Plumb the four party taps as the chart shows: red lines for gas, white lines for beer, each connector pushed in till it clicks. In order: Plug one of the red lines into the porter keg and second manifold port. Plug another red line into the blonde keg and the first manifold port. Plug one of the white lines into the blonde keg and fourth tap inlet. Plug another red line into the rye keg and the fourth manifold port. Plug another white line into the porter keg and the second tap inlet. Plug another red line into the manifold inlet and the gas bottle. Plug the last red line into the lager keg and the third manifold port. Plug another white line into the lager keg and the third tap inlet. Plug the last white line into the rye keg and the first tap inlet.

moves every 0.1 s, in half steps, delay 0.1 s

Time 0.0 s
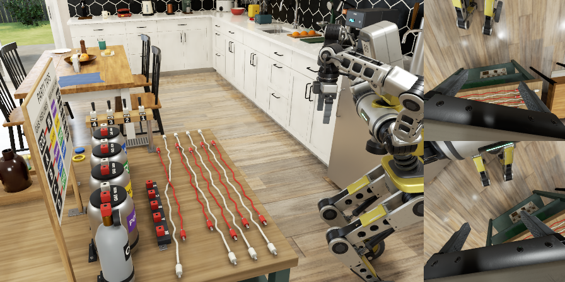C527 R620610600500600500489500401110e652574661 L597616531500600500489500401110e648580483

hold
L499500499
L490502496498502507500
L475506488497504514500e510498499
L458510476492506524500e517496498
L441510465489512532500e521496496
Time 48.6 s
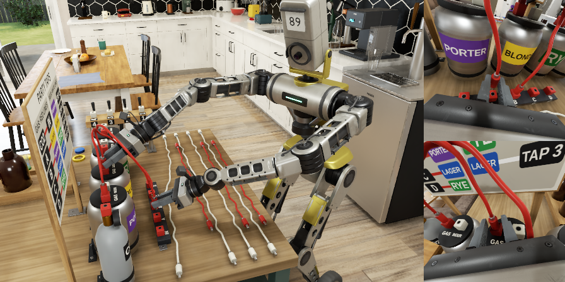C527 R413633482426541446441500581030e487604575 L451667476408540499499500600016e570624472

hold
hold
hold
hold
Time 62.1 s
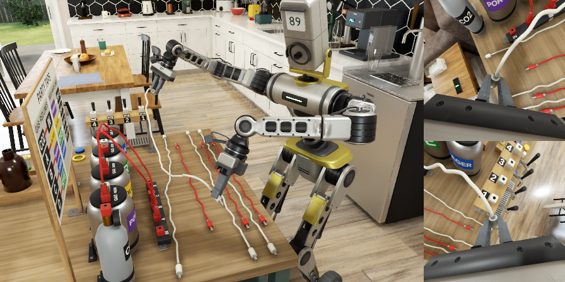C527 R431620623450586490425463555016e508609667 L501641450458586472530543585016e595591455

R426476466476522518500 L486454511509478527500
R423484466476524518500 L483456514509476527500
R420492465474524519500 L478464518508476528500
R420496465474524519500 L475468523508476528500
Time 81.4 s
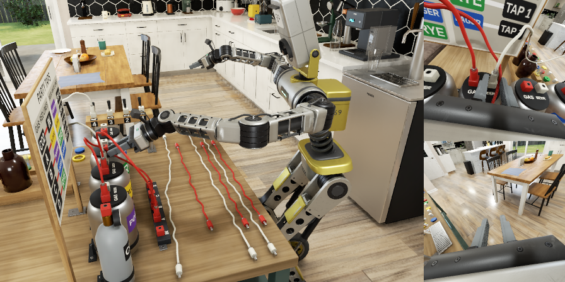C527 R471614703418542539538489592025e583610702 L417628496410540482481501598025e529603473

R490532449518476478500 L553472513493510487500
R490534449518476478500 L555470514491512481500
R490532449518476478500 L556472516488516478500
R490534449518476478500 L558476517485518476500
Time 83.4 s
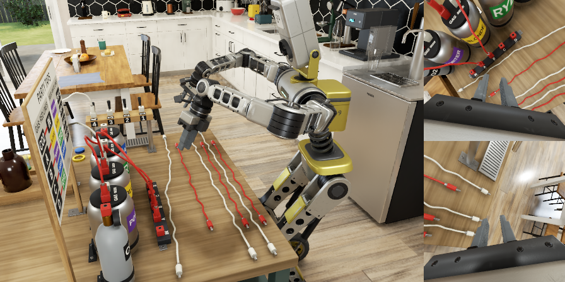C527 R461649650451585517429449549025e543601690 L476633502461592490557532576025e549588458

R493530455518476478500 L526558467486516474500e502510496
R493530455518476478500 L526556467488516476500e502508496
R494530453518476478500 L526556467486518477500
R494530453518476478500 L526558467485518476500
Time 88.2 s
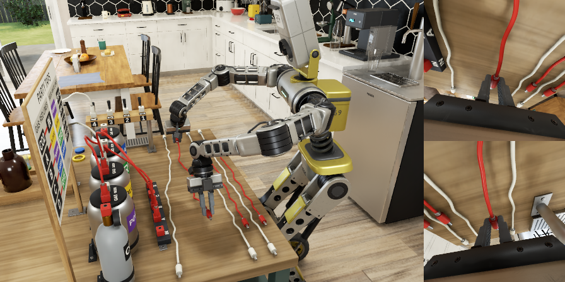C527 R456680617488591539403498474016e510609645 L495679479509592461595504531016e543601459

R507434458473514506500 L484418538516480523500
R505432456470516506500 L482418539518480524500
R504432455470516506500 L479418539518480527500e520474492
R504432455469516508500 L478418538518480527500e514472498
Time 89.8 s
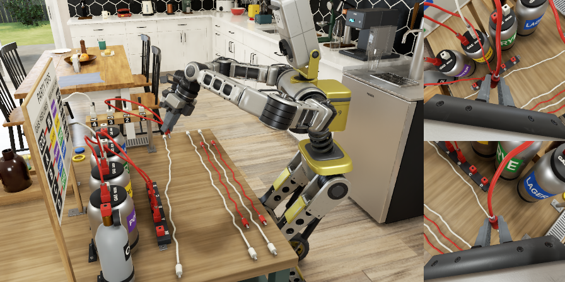C527 R452644566468588464408479532016e510601645 L459614507447585498543529586016e543583464

R479500420469514508500 L414482532518480527500
R479502420470514509500 L410492533518480527500
R478506424470516509500 L410496533516480529500
R479518434470516509500 L412502529516480529500
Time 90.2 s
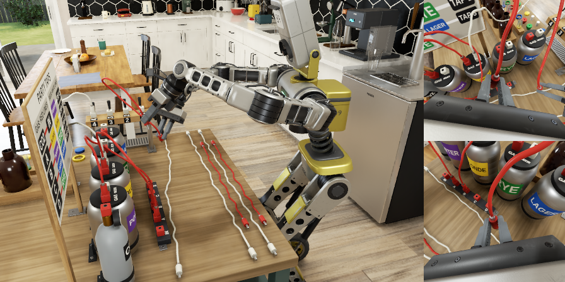C527 R447645549458576450413483546016e509606637 L441610513432574499524523594016e535583472

R476530446469516508500 L412508523518480527500
R473546457469516508500 L415518515518482527500
R472556468470514509500 L416528505516482529500
R472560474472514508500 L422536497515480527500
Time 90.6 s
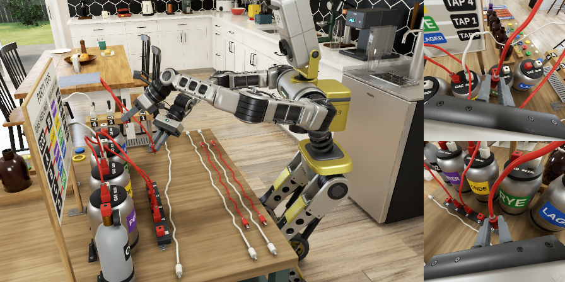C527 R442651536448561440420490560016e508615631 L422611519419559497506514599016e527587482

R475560477474514508500 L429540493515482524500
R481552480480510505500 L442538492512486519500
R485542484486508505500 L458532490507490513500
R489528491 L475524497504494507500
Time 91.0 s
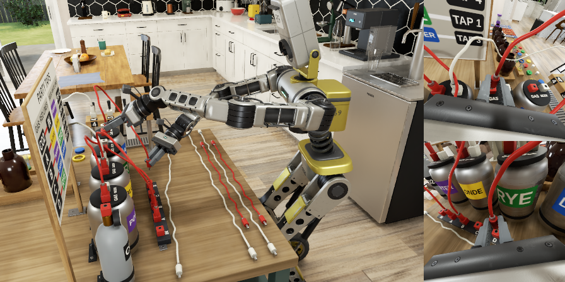C527 R437663531440546435426499567016e511629626 L407619518411545492492502600016e521596490

R494518494496502501500 L487518498501498504500
R497508497 L494510500
R500504497 L497504500
hold
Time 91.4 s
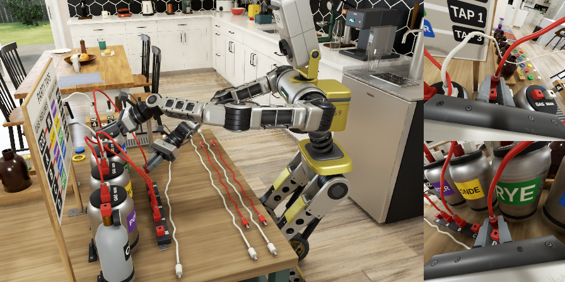C527 R436667529437542434428501569016e512633623 L403622517410542490489500599016e519599493

hold
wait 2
R501504499 L500504500
R501508499 L500508503
R504514496503500500500 L498514504501500499500
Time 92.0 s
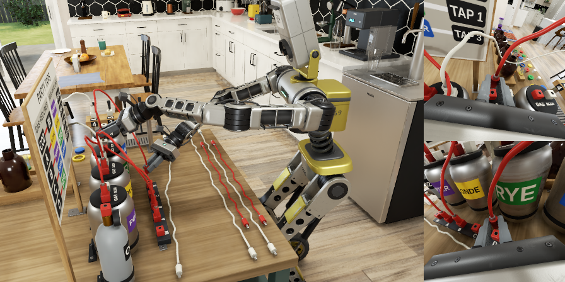C527 R436668529437542434428500569016e512633622 L403623517410542490490500599016e519600494

R504516496 L498518507
R504518496 L500520506
R503520497 L498520504499500499500e498500507
R502520496 L499520501
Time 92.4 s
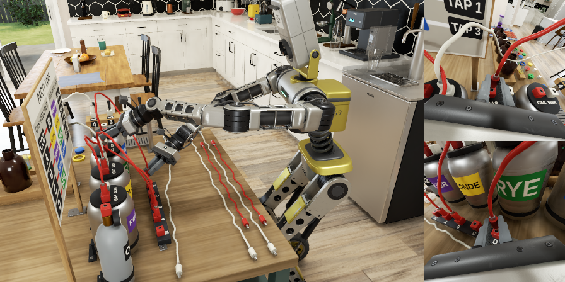C527 R436671528437543435428499569016e513635621 L403626518410543491490500599016e518601494

R499520499 L500520500
R500522500501500499500 L500524500501500499500
R499530501503500497500 L500530500502500496500
R499534501 L500536500500500494500
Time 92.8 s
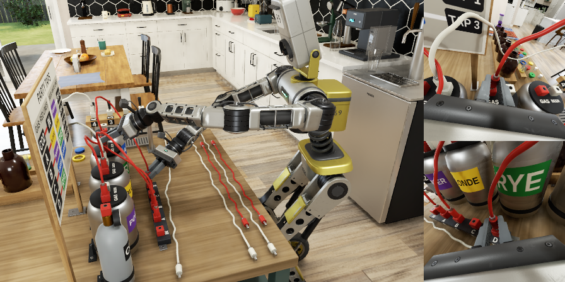C527 R437674528437543435428500569016e514637620 L403629519410542491490500599016e518602495

R499534501 L500536500500500494500
R497540500504500496500 L499540499500500492500
R497544500 L499544499
R499536501506502494500 L499546499
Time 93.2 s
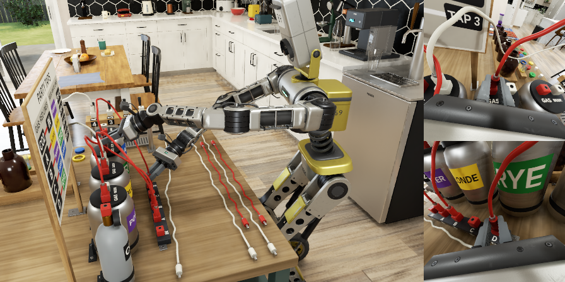C527 R437677528438542434427499569017e515638618 L403631519410542491490500599016e518603496

R499538501
hold
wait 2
R499532501 L500532500
R499526501504500496500 L500526500502500493500
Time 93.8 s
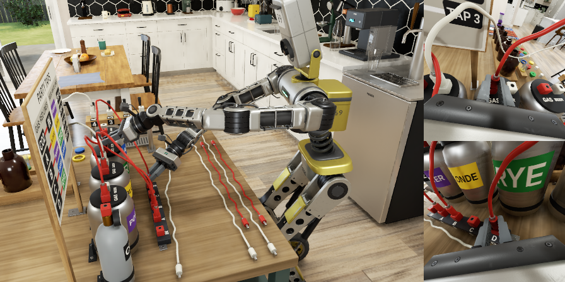C527 R437676528437542434428499569016e515638618 L403632519410542491490500599016e518604496

R499518501503500497500 L500518500502500496500
R500510500503500500500e499498501 L500510500500500497500
R500504500 L501504499499500499500
R500500500501500499514 L501500499500500500514
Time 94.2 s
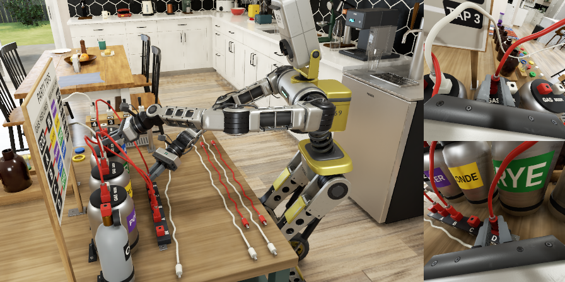C527 R437676528437542434428499569016e515638619 L403632519410542491490500599016e518604495

R500500500500500500500
hold
L500500500
hold
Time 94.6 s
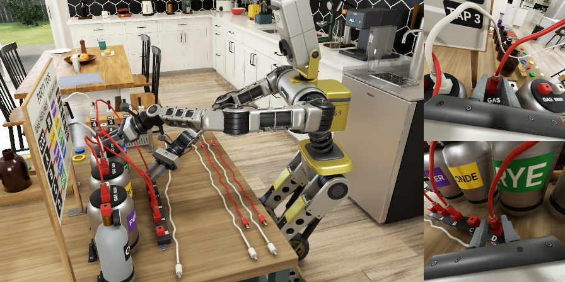C527 R437676528437542435428499569030e514638619 L403632519410542491490500599030e518603495

hold
hold
R506498506 L508496500
R512492513 L520490503
R519486523 L534482504
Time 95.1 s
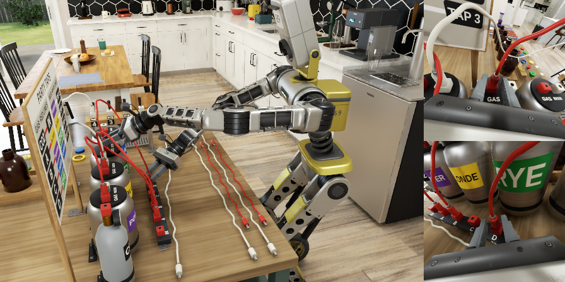C527 R437676529437542435428499569030e514638620 L404631519410542491490500599030e518603494

R528480529501500499500 L547478505497502497495
R537476533506496500500 L561468509494504494500
R543472536510494499500 L572460515493508490500
R547470538517490498500 L584460519489514483500e535448456
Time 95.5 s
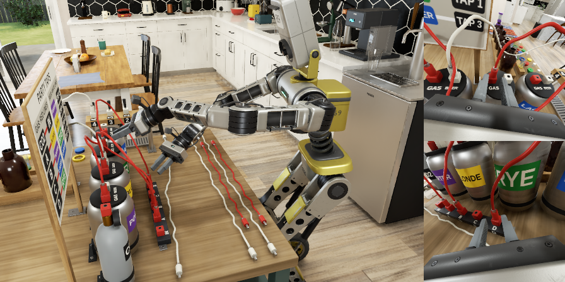C527 R444671535438544435426497568030e515640631 L415626520411544491492503600025e522598485

R549472539524486496500e486442555 L593464522485518478500
R541476546527484496500e485428551 L601474528482520476500
R530484554528482495500e489428546 L607484531481520474500
R514492564530482494500 L608492532481522474500
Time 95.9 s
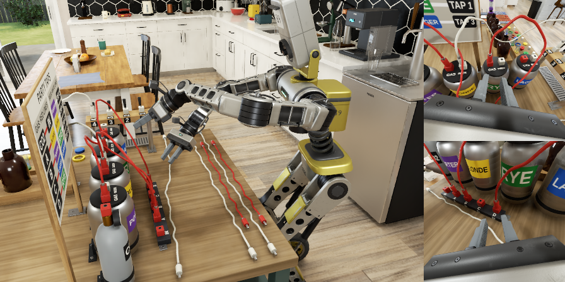C527 R454666544446556438420488559030e513629643 L435619525417556497506514599025e530588476

R502496572531482495500 L607496528481522474500
R495502576531480495500 L597502509481522474500
R492504579531482495500 L582508485481522474500
R491502580531482495500 L563512453482522473500
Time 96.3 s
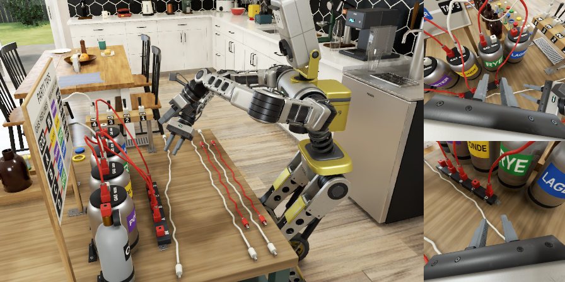C527 R454665560456571446413479544030e512617652 L457618529428570500525526593025e537582470

R491502580531482495500 L547516425482520473500
R491502580531482495500 L533520405481520474500e546510456
R491502580531482495500 L528522393481522474500e546512459
R491502580530482496500 L527522389481522474500
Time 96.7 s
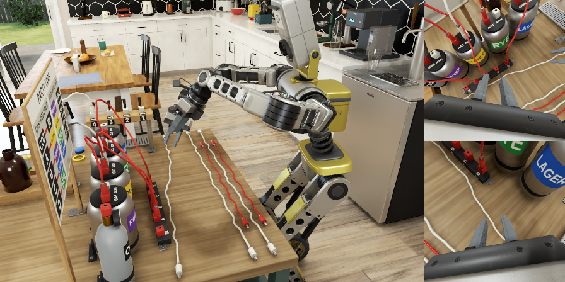C527 R453665577465584458407474527030e514611657 L467622512443582499544532584025e546584461

R491502580530482496500 L527522389481520474500
R489500582531484495500 L525522390481520474500
R489500582531484495500 L524520389481522474500
R489500582530482496500 L525522387481522474500
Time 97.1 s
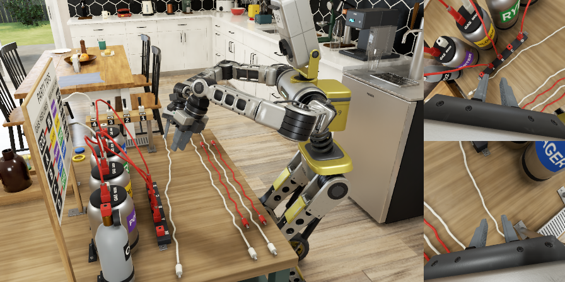C527 R451666595472592474404473508030e516608660 L472626488459591495562532571025e554588454

R489500582530482496500 L525528393481520474500
R489500582531482495500 L521540400481520477500e512508492
R489500582531484495500 L518552408481522477500
R489500582530484496500 L515566417479522475500
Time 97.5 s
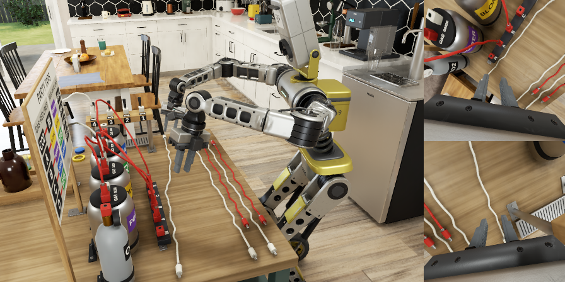C527 R448665612478597492403477489030e517605662 L477633465474596487578528556025e559591451

R489498582530482496500 L512580425479520475500
R488500580531482495500 L509588431481520477500
R487504576531484495500 L507592432482520476500
R481514567530484496500 L503592434481520474500
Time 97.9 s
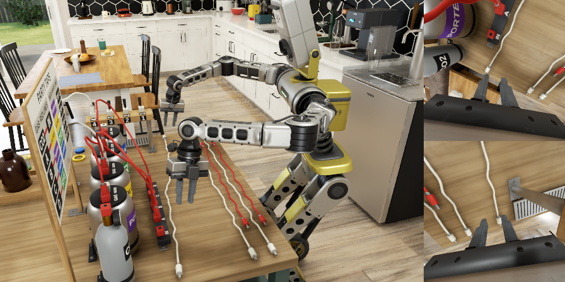C527 R446665630480597511405484473030e517603663 L479651449490597477590519539025e557595451

R473524559530482496500 L497588433479522475500
R469538546530482496500 L487582437482520478500
R467544535527484496500 L482578440484518480500
R471544525521488496500 L479566451486516483500
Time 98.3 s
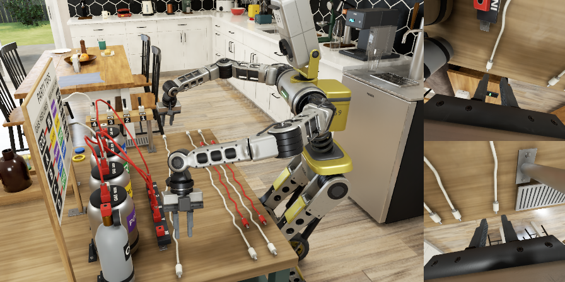C527 R441672642481594529409495458030e515605659 L478669435502593464597506524025e549601454

R478538518516492499500 L480552464489512488500
R488528508508494500500 L486534480493506496500
R494518503504498502500 L495520491
R499510501503500500500 L497508497500502500500
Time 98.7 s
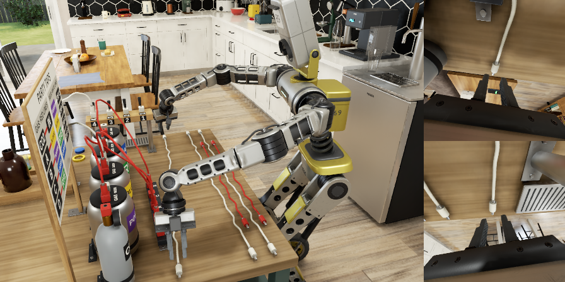C527 R437679645480591537412500453030e512610651 L475680428507590458599500516025e540608461

L497504500
L499502501500500500500
R500500500
hold
hold
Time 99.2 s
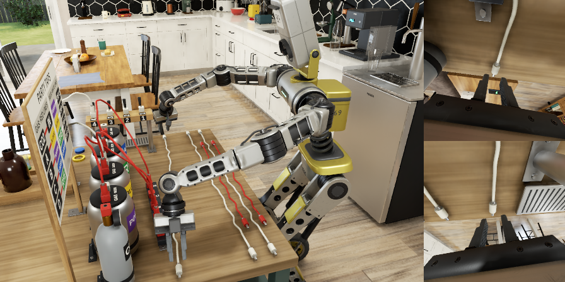C527 R436680645480590538412501453030e512611650 L475680428507590458599500516025e539609462

R499506499500502500500 L500506500
R500512497499504501500 L500512500
R500520494499504501500 L500522500
R502528496500506500500 L500528500501498501500
R502534496500506500500 L500532500
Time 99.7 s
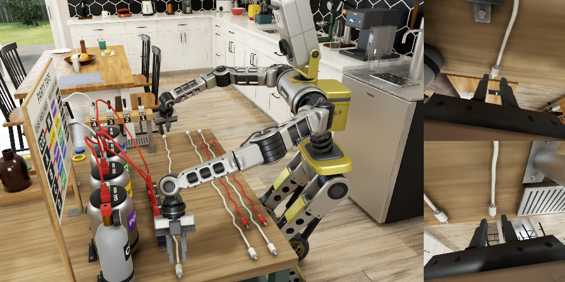C527 R436682644481590538411500455030e511612650 L475683428507590458599500516025e538610462

R500534497500504500500 L500530500
R501528499 L500524500501500499500
R501520499 L500516500
R499512499 L500508500
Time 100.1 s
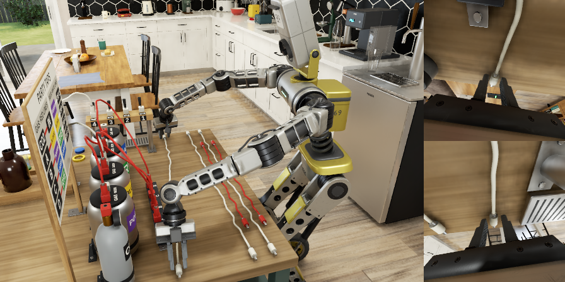C527 R437689644482590539409500458030e511617646 L475689428507591459599500517025e537614463

L500504500
R500500500
hold
hold
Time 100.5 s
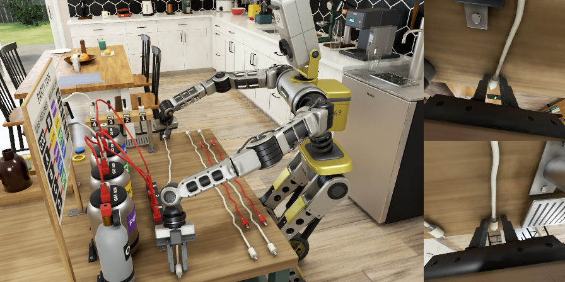C527 R437691644482590539409500457030e511618646 L475690428507591459599500517025e537614464

R500500500500500500470 L500500500500500500475
hold
hold
hold
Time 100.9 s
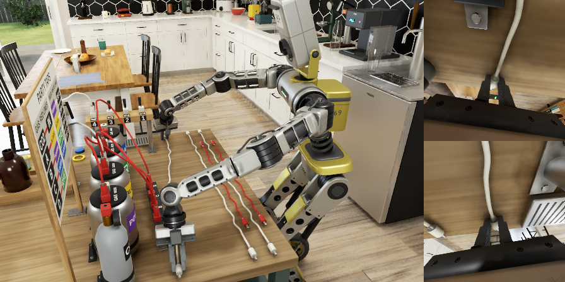C527 R437690644482590539409500458016e511618646 L475690428507591459599500517016e537614464

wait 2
R504490499 L503490503
R510480499499502501500 L506478506
R518466499496504504500 L510462510501496504500e519466479
R524458499491508503500e514458547 L514450514504494507500e529458470
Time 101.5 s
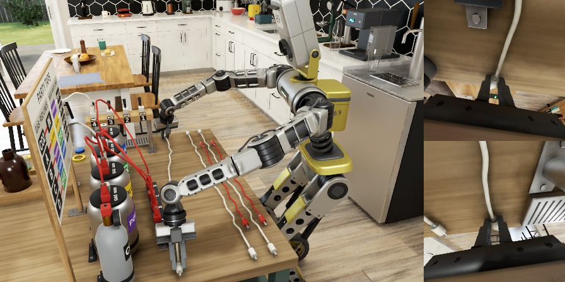C527 R438688643482590539409499458016e511616648 L475688429507591459599500517016e538613463

R527448499486512505500 L521438522508490512500e543454464
R528444501480518508500 L526432525511486514500e560460459
R524440499476522512500 L530428529514482520500e568464458
R519440493473522512500 L532426530516478523500e573472461
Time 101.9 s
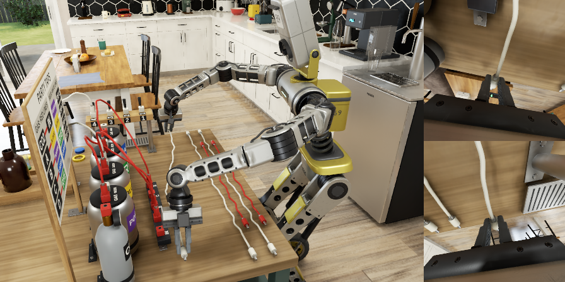C527 R443678643480593531406491466016e515607659 L479676433502593464597507524016e547604455

R510440485473522512500 L532426530516476523500e574486465
R506440480473524512500 L532428530515476524500e576494469
R502440476471524513500 L533428529516478526500
R501438475473524515500 L533426529516478526500
